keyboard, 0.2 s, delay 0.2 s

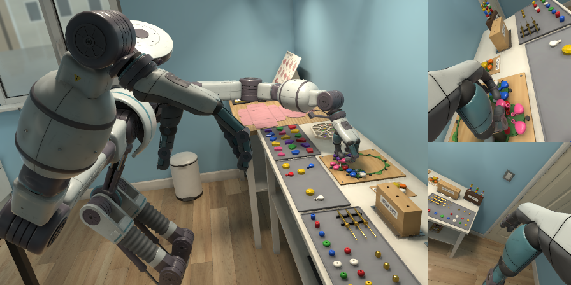R -55 246 543, 0 100 0, 99 0 -15, 119, tips 21 -14 152, 30 130 154, 6 130 155. L 444 649 1242, -1 100 1, -40 -1 92, 6, tips 24 -39 134, 27 -74 136, 9 -55 79. Camera 1546, -5 37 93, 99 13 0

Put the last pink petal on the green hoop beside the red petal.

L> d4 f7 w5 q2 x6
